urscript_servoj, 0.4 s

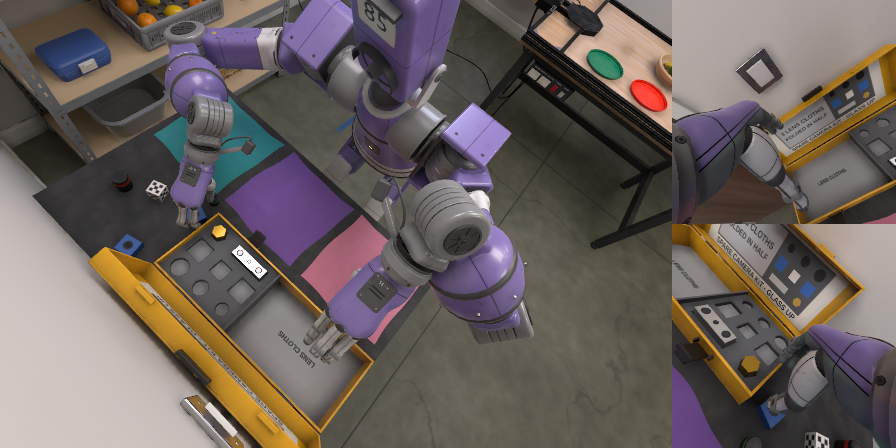R joints 87 58 -51 132 56 -81 44, 472 -155 911, 0 0 -100, 94 34 0, 53, tips 15 13 125, 24 81 126, 6 81 126, -10 40 66. L joints 123 48 -43 111 73 -115 50, 493 212 1151, 0 0 -100, -100 0 0, 96, tips 15 12 123, 21 -106 124, 4 -106 125, -13 -107 122. Torso joints 350. Base. Camera 641 188 1663, -44 -13 -89, -64 73 21
servoj([1.5164, 1.0168, -0.8906, 2.3005, 0.9707, -1.4127, 0.7760]) # right
rq_move(113) # right
set_thumb([0.015, 0.013, 0.125]) # right
set_index([0.024, 0.081, 0.126]) # right
set_middle([0.006, 0.081, 0.126]) # right
set_ring([-0.010, 0.040, 0.066]) # right
servoj([2.1477, 0.8339, -0.7426, 1.9393, 1.2795, -2.0080, 0.8663]) # left
rq_move(0) # left
set_thumb([0.015, 0.012, 0.123]) # left
set_index([0.021, -0.106, 0.124]) # left
set_middle([0.004, -0.106, 0.125]) # left
set_ring([-0.013, -0.107, 0.122]) # left
set_torso([0.350])
set_base([0.000, 0.000, 0.0000])

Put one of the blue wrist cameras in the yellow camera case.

servoj([1.5271, 1.0246, -0.9166, 2.3424, 0.8594, -1.5417, 1.0271]) # right
set_thumb([0.015, 0.012, 0.125]) # right
set_index([0.023, 0.081, 0.126]) # right
